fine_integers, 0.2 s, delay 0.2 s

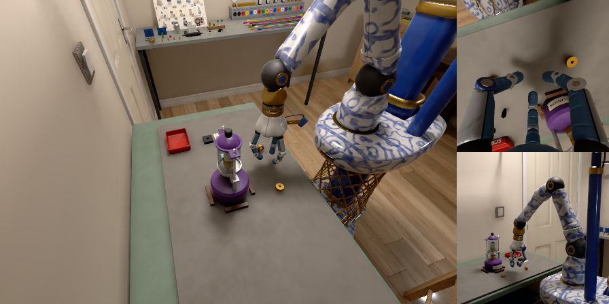R 452 -20 70, 5 13 -99, 86 50 11, 38, tips 0 -27 146, 23 13 147, -23 13 147. Base. Camera 804 342 567, -35 -62 -70, -86 51 -2
45244,-2013,6967,-15402,-27050,-2217,3750,0,-2670,14633,2304,1348,14676,-2322,1350,14660,0,0,0

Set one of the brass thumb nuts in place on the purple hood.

44358,-4364,7885,-22212,-19465,-4092,3758,0,-2618,14633,2308,1359,14671,-2288,1288,14669,-6,-4,0
